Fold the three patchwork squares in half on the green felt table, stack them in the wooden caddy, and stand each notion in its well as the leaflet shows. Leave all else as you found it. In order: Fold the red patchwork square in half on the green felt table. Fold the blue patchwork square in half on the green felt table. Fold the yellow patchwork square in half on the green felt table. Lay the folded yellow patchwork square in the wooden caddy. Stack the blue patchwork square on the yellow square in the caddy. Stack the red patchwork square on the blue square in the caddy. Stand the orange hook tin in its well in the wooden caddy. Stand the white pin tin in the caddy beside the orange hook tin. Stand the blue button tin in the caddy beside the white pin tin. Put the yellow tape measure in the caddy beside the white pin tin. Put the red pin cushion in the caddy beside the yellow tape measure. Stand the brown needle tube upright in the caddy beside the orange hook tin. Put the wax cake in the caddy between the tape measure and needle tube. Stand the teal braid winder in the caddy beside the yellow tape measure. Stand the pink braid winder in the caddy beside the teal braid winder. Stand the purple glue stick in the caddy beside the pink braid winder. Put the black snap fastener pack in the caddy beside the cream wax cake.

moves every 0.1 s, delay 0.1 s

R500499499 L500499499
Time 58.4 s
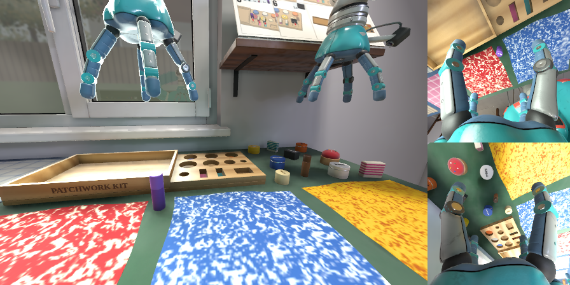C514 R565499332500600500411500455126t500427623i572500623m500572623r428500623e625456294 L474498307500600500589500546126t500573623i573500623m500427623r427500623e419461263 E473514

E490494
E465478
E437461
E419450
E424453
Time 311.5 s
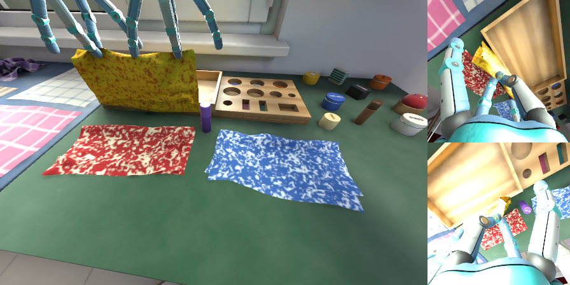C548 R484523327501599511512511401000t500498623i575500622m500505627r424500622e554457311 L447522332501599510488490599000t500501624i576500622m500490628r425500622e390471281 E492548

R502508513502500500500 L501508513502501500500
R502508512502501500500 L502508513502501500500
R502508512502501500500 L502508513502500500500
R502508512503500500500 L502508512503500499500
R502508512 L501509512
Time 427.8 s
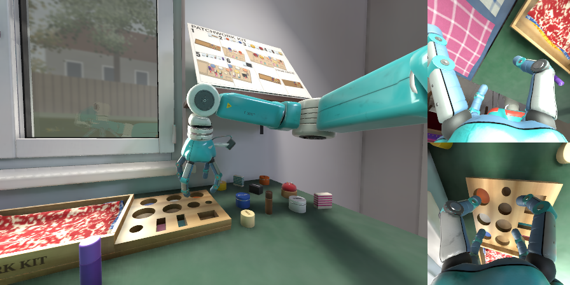C503 R488530344490596525459519411079t500454623i546500623m500546623r454500623e564487342 L396503265500600500486500599067t500540624i596500609m500460623r404500609e370466199 E464502

hold
hold
R505499502t500504500i496500500m500496500r504500500
R510500506t500505500i495500500m500495500r505500500
R513500508t500505500i495500500m500495500r505500500
R513500509t500505500i495500500m500495500r505500500
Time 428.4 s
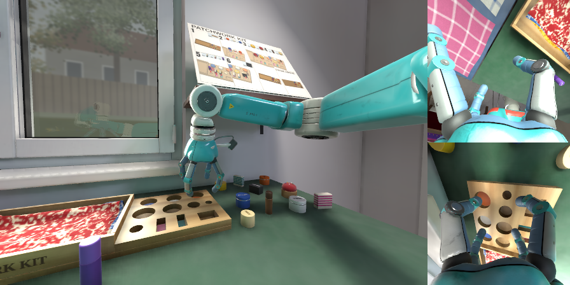C503 R490530345490596525459519411074t500456623i544500623m500543623r456500623e566487342 L396503265500600500486500599067t500540624i596500609m500460623r404500609e370466199 E464502

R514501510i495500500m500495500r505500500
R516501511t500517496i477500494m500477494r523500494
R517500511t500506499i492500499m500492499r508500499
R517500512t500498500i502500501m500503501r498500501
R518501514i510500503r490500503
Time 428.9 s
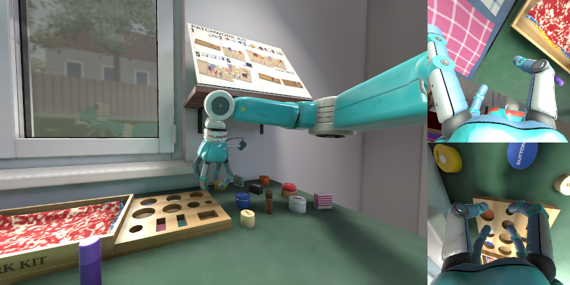C503 R498531351490596525459519411044t500470621i528500620m500527620r472500620e575486341 L395503265500600500486500599067t500540624i596500609m500460623r404500609e370466199 E464502

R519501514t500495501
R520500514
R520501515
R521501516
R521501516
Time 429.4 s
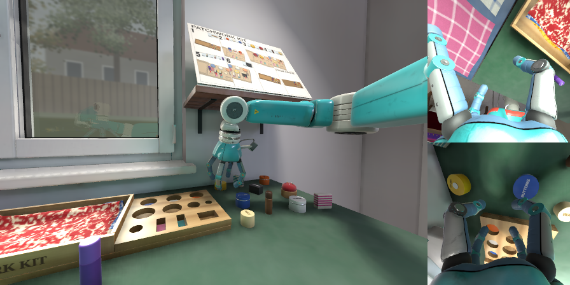C503 R508533359490596526459519411062t500462623i537500623m500537623r463500623e585485338 L395503265500600500486500599067t500540624i596500609m500460623r404500609e370466199 E464502

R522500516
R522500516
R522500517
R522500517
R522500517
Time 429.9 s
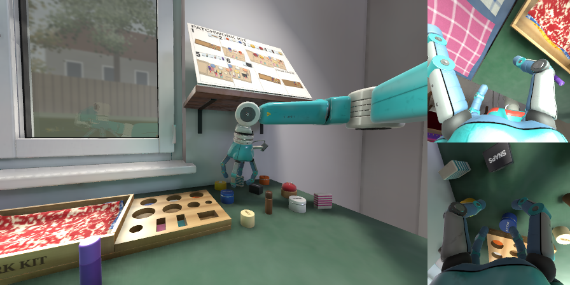C503 R520534369490596526459520411062t500462623i537500623m500538623r463500623e594482334 L395503265500600500486500599067t500540624i596500609m500460623r404500609e370466199 E464502

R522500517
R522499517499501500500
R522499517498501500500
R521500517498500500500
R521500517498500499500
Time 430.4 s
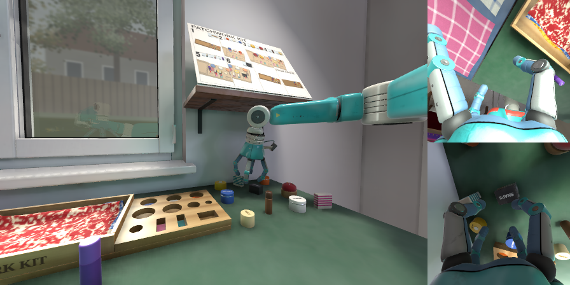C503 R531534379491597524458518411062t500462623i537500623m500538623r463500623e600479331 L395503265500600500486500599067t500540624i596500609m500460623r404500609e370466199 E464502

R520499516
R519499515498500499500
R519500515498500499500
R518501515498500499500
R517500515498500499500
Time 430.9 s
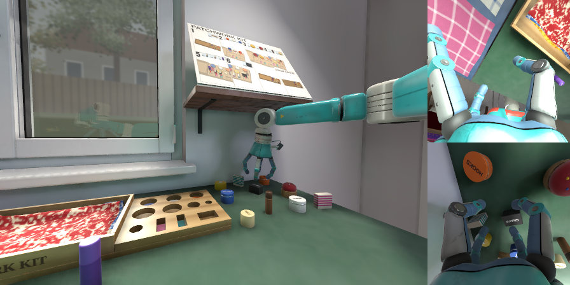C503 R542535388492598520459516410062t500462623i537500623m500538623r463500623e601479330 L395503265500600500486500599067t500540624i596500609m500460623r404500609e370466199 E464502

R515500515498500499500
R514500514498500499500
R513500513498500499500
R512499513498500499500
R511499512498500500500
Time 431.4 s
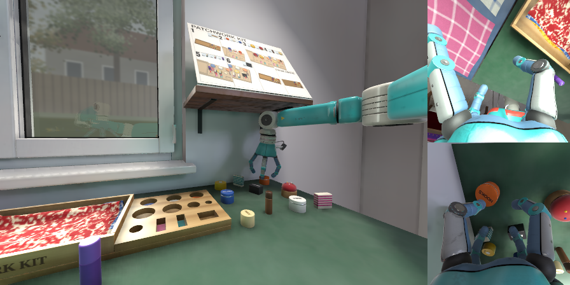C503 R550536396494598516459512410062t500462623i537500623m500538623r463500623e599480331 L395503265500600500486500599067t500540624i596500609m500460623r404500609e370466199 E464502

R510500510498500500500
R509500509499500499500
R505499505
hold
hold
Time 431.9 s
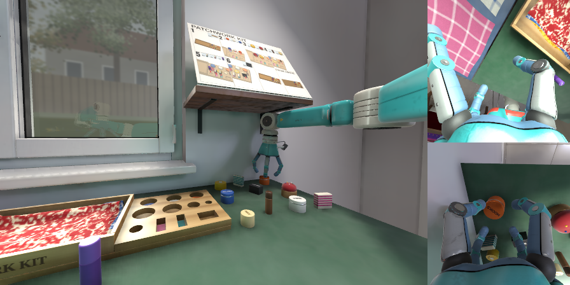C503 R555536402495599513459510409062t500462623i537500623m500538623r463500623e596482333 L395503265500600500486500599067t500540624i596500609m500460623r404500609e370466199 E464502

R501499501499500500500
R500500503497500499500
R500501504497500499500
R500501504497500499500
R500501504497500499500
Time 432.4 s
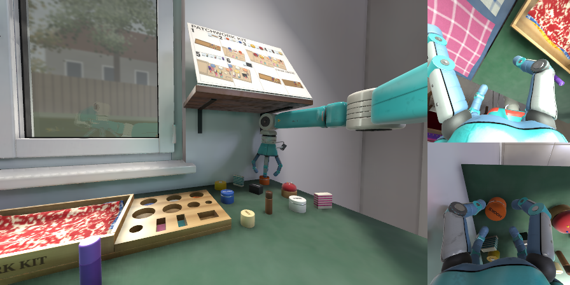C503 R555537403496599510459507409062t500462623i537500623m500538623r463500623e593483335 L395503265500600500486500599067t500540624i596500609m500460623r404500609e370466199 E464502

R499502504497500499500
R500502503497500498500
R500503501496500498500
R500503500497500499500
R500504500497500499500
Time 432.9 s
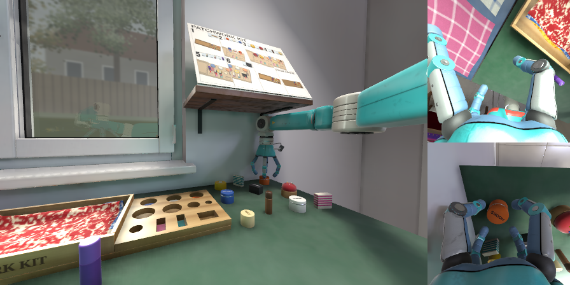C503 R555539405499600503459502409062t500462623i537500623m500538623r463500623e586485337 L395503265500600500486500599067t500540624i596500609m500460623r404500609e370466199 E464502

R501504500
R500504500499500499500
R501503500
R500502500
hold
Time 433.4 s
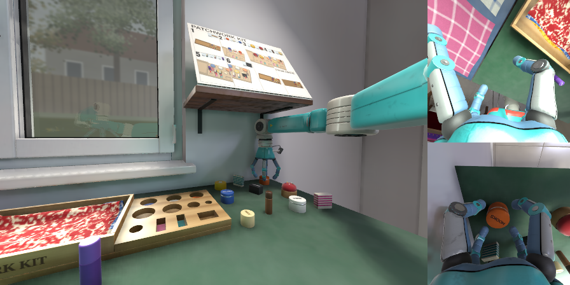C503 R555542405500600500459500409062t500462623i537500623m500538623r463500623e583486339 L395503265500600500486500599067t500540624i596500609m500460623r404500609e370466199 E464502

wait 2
Rt500505500i494500500m500495500r505500500
hold
Rt500505500m500495500r505500500
Rt500505500i494500500m500494500r505500500
Rt500505500i494500500m500495500r505500500
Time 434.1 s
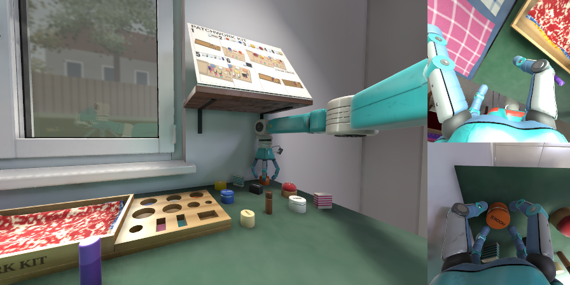C503 R555542405500600500459501409053t500467623i532500623m500533623r467500623e583486339 L395503265500600500486500599067t500540624i596500609m500460623r404500609e370466199 E464502

Rt500505500i494500500m500495500r505500500
Rt500505500i494500500m500494500r505500500
Rt500505500i494500500m500494500r506500500
Rt500505500i494500500m500494500r506500500
Rt500501500i497500499m500497499r503500499
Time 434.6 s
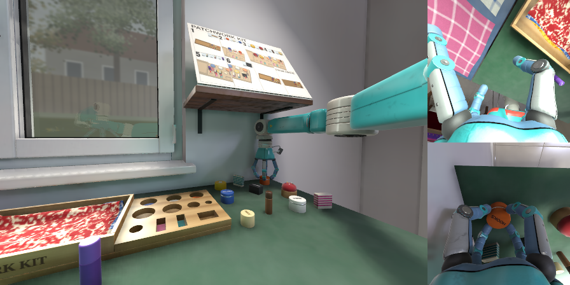C503 R555542405500600500459501409039t500474623i525500624m500527624r473500624e583486339 L395503265500600500486500599067t500540624i596500609m500460623r404500609e370466199 E464502

Rt500509496i485500493m500485494r515500494
Rt500517491i474500485m500474486r526500486
Rt500523488i468500480m500468481r533500481
Rt500521489
Ri469500482
Rr531500482
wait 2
R500495498
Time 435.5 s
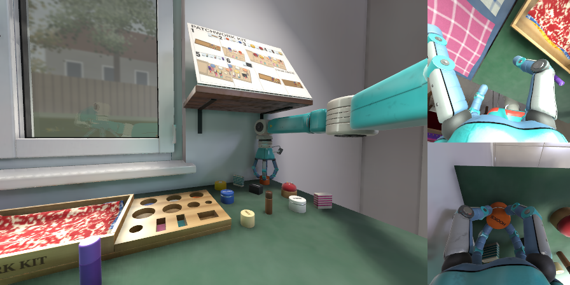C503 R555542405500600500459501409035t500476622i523500623m500525623r475500623e583486339 L395503265500600500486500599067t500540624i596500609m500460623r404500609e370466199 E464502

R499491498
R498489497
R498489496
R497490494
R495491492
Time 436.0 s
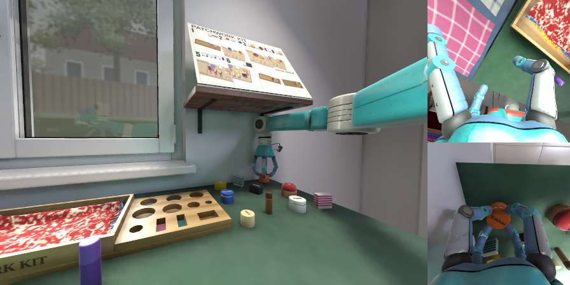C503 R554539404500600500459501409035t500476622i523500623m500525623r475500623e584485338 L395503265500600500486500599067t500540624i596500609m500460623r404500609e370466199 E464502

R492492489499500501500
R491493487
R490494487
R488495487
R486496488
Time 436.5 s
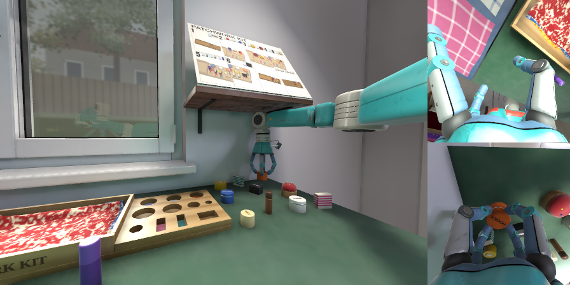C503 R550535398500600500459500409035t500476622i523500623m500525623r475500623e588483337 L396503265500600500486500599067t500540624i596500609m500460623r404500609e370466199 E464502

R485497488
R484498488
R483498488
R483498488e496497502
R482498488
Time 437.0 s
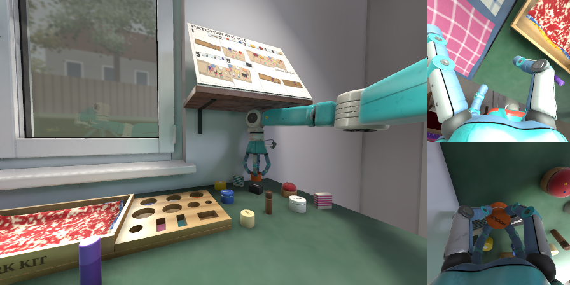C503 R541535392500600500459500409035t500476622i523500623m500525623r475500623e588483337 L395503265500600500486500599067t500540624i596500609m500460623r404500609e370466199 E464502

R481498488
R481499488
R481498489
R481498489
R479498489
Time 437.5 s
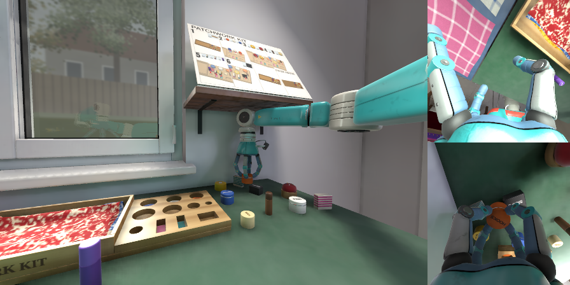C502 R532537384499600500460499408035t500476622i523500623m500525623r475500623e587486336 L398506263500600500485500599067t500540624i596500609m500460623r404500609e373468196 E464502

R479498490
R480499490
R480499489
R479499489
R479499489
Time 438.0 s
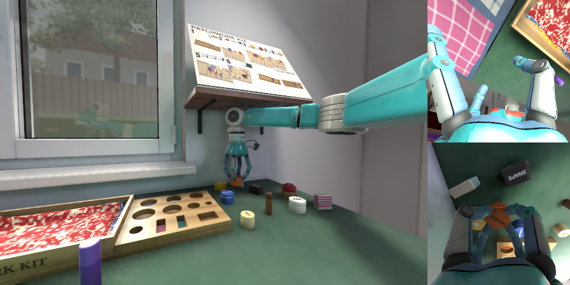C502 R521537378499600499460499409035t500476622i523500623m500525623r475500623e581487338 L398505263500600500485500599067t500540624i596500609m500460623r404500609e373468196 E464502

R480499489
R481498489
R481498489
R482499489501499499500
R483499488
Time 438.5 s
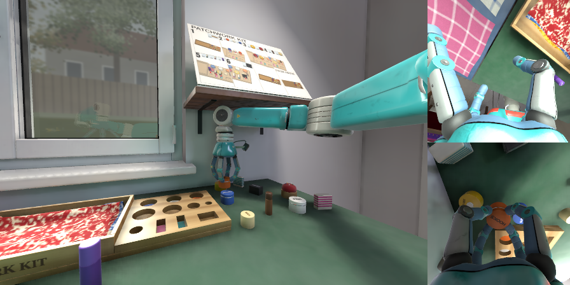C502 R510537373499600499460499409035t500476622i523500623m500525623r475500623e574488340 L398505263500600500485500599067t500540624i596500609m500460623r404500609e373468196 E464502

R484498488500500500500
R484498487
R485499487
R486499488
R487498489
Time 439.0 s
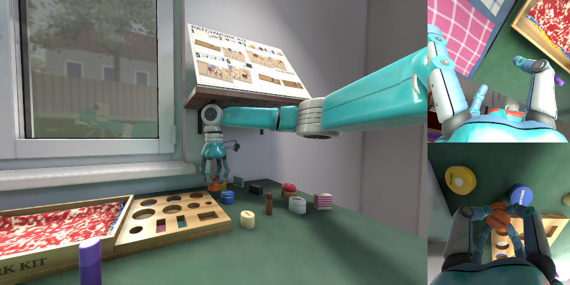C502 R501538366500600500460500408035t500476622i523500623m500525623r475500623e568489340 L398505263500600500485500599067t500540624i596500609m500460623r404500609e373468196 E464502

R487498489
R488498489
R489498490
R490499491
R491499491
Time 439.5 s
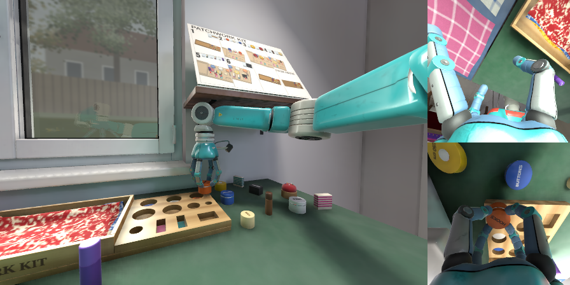C502 R494537360500600499460499408035t500476622i523500623m500525623r475500623e563490341 L398505263500600500485500599067t500540624i596500609m500460623r404500609e373468196 E464502

R492498492
R493498493
R494498494
R497498496
R499498498
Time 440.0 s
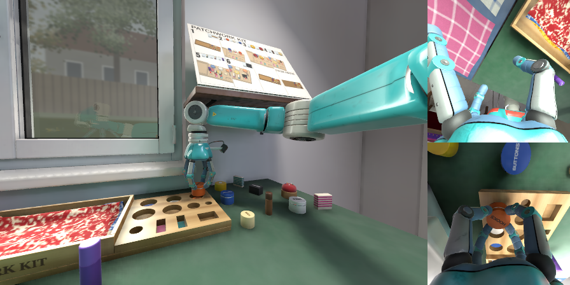C502 R489538357500600499460499408035t500476622i523500623m500525623r475500623e559491341 L398505263500600500485500599067t500540624i596500609m500460623r404500609e373468196 E464502

hold
hold
R500500500
R499501501
R498501502
R498501502
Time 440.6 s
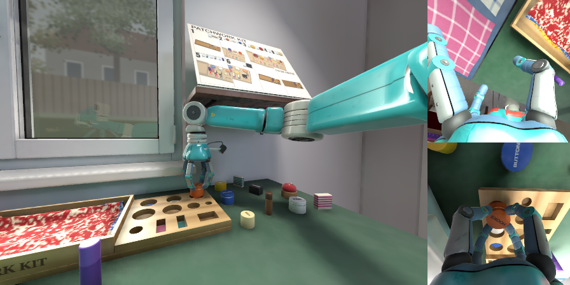C502 R488538357500600499460499408035t500476622i523500623m500525623r475500623e558491341 L398505263500600500485500599067t500540624i596500609m500460623r404500609e373468196 E464502

hold
hold
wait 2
R501500500
R501501500
hold
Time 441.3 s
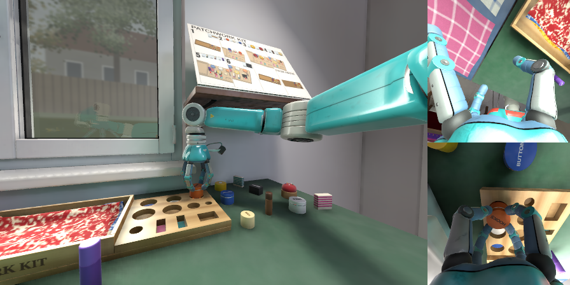C502 R488539357500600499460499408035t500476622i523500623m500525623r475500623e558491340 L398505263500600500485500599067t500540624i596500609m500460623r404500609e373468196 E464502

R500500499
R500501499
R500501499
R500501499
R500501499
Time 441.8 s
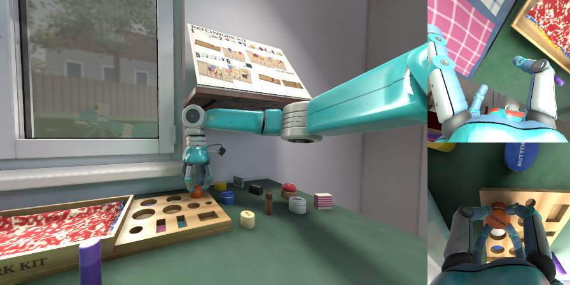C502 R488540357500600499460499408035t500476622i523500623m500525623r475500623e558492340 L398505263500600500485500599067t500540624i596500609m500460623r404500609e373468196 E464502

R501501499
R501501500
R501501500
R500501499
R500501499
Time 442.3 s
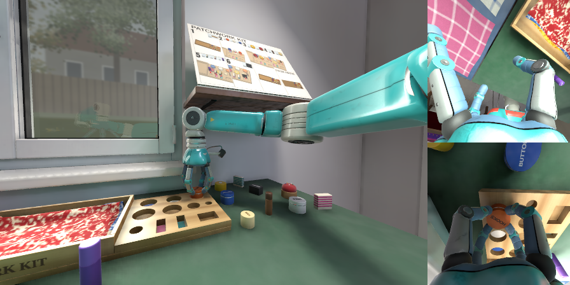C502 R488542358499600499460499408035t500476622i523500623m500525623r475500623e558492340 L398505263500600500485500599067t500540624i596500609m500460623r404500609e373468196 E464502

hold
R501501499
R501501499
R501501500
hold
R500499499
